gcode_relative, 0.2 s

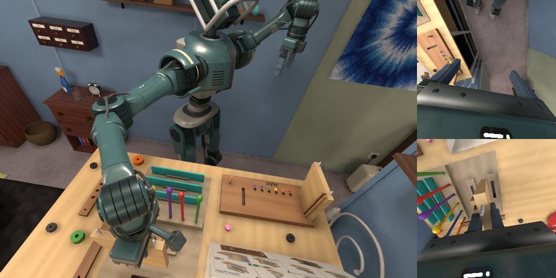R 379 -668 235, 0 0 -100, 50 -87 0, 18. L 341 91 416, 0 0 -100, 0 100 0, 110. Base. Camera 547 -718 719, -40 61 -69, 78 61 9

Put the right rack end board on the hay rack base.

T1 G91 G1 X0.0 Y0.0 Z0.0 A0.0 B0.0 C0.0 S0.4
M100 (base) 2.2 2.8 -0.8
